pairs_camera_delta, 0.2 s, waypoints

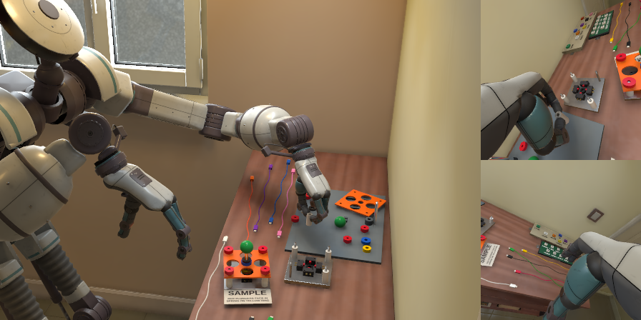R -177 161 1322, -1 89 45, 92 19 -35, 119, tips 21 -14 152, 30 130 154, 6 130 155. L 199 165 1814, 1 90 44, -54 -37 76, 3, tips 24 -40 133, 27 -72 135, 9 -55 80. Base. Camera 1059, 1 -89 -45

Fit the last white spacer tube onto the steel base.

R: position x=+0 y=+1 z=+0 rotation rx=+0.1 ry=+0.0 rz=+0.0 | L: position x=-20 y=+17 z=-50 rotation rx=-0.7 ry=+5.0 rz=+2.2 grip=-3 thumb thumb_x=+1 thumb_y=-4 thumb_z=-1 index index_x=+1 index_y=+4 index_z=-2 middle middle_x=+0 middle_y=+0 middle_z=+0 | base forward=+0 left=+0 turn_left=+0.0
